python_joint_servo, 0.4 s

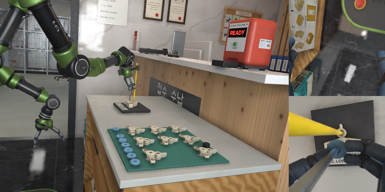R joints -36 29 76 30 -62 115, 611 207 870, 36 13 -92, 2 -99 -14, 17, tips 0 -17 129, 12 19 131, -12 17 130. L joints 4 -33 92 0 -85 0, 165 227 548, 24 2 -97, -97 -7 -24, 126, tips 0 75 145, 12 -74 147, -12 -74 147. Torso joints 583. Base. Camera 172 -1076 1118, 38 90 -21, 93 -36 9
right.servo_j([-0.628, 0.510, 1.318, 0.525, -1.084, 2.003])
right.gripper.move(0.017)
right.move_thumb(0.000, -0.017, 0.129)
right.move_index(0.012, 0.019, 0.131)
right.move_middle(-0.012, 0.017, 0.130)
left.servo_j([0.068, -0.583, 1.610, 0.003, -1.478, 0.006])
left.gripper.move(0.126)
left.move_thumb(0.000, 0.075, 0.145)
left.move_index(0.012, -0.074, 0.147)
left.move_middle(-0.012, -0.074, 0.147)
torso.move(0.583)
base.move(0.000, 0.000, 0.000)

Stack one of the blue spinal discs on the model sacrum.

right.servo_j([-0.627, 0.498, 1.142, 0.590, -0.923, 1.883])
right.gripper.move(0.002)
right.move_thumb(0.000, -0.013, 0.127)
right.move_index(0.012, 0.016, 0.130)
right.move_middle(-0.012, 0.015, 0.130)
